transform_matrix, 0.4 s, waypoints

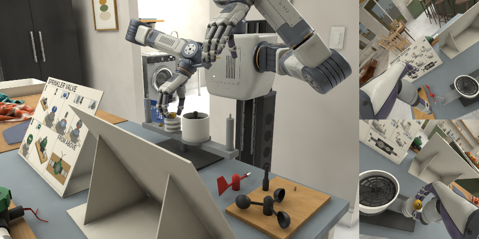R 481 60 140, 0 0 -100, 98 -18 0, 33, tips 15 23 124, 24 71 126, 7 72 126, -9 40 62, -21 39 56. L 501 292 347, 0 0 -100, -100 0 0, 96, tips 15 12 123, 21 -106 124, 4 -106 125, -13 -107 122, -28 -104 102. Camera 1124 820 417, -63 -72 -29, -74 67 -3
right matrix: 0.181 0.984 0.000 0.481 0.984 -0.181 0.002 0.060 0.002 -0.001 -1.000 0.140; gripper: 0.033; thumb: 0.015 0.023 0.124; index: 0.024 0.071 0.126; middle: 0.007 0.072 0.126; ring: -0.009 0.040 0.062; little: -0.021 0.039 0.056
left matrix: 0.000 -1.000 0.001 0.501 -1.000 0.000 -0.001 0.292 0.001 -0.001 -1.000 0.347; gripper: 0.096; thumb: 0.015 0.012 0.123; index: 0.021 -0.106 0.124; middle: 0.004 -0.106 0.125; ring: -0.013 -0.107 0.122; little: -0.028 -0.104 0.102

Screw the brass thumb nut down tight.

right matrix: -0.645 0.765 0.003 0.480 0.765 0.645 0.002 0.059 0.000 0.004 -1.000 0.140; gripper: 0.035; thumb: 0.015 0.022 0.124; index: 0.024 0.072 0.125; middle: 0.006 0.072 0.126; ring: -0.009 0.040 0.065; little: -0.021 0.039 0.059
left matrix: 0.000 -1.000 0.000 0.502 -1.000 0.000 0.000 0.291 0.000 0.000 -1.000 0.347
